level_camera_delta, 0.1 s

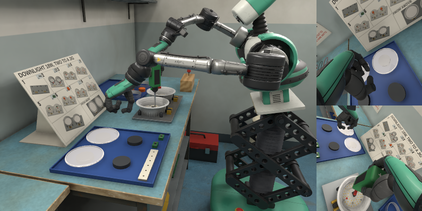R -14 242 1013, 0 100 -4, -89 -2 -45, 36, tips 15 22 124, 21 72 125, 4 73 126, -12 62 120, -27 68 109. L -133 325 756, 1 100 0, 100 -1 -6, 4, tips 17 -33 106, 18 -61 108, 7 -43 74, -10 -40 66, -21 -39 60. Base. Camera 1229, 0 36 93, 100 0 0

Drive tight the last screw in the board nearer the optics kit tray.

R501500500500500500485t505544480i499471490m500482494r501500500l500500500 L500500500t500500500i500500500m500500500r500500500l500500500
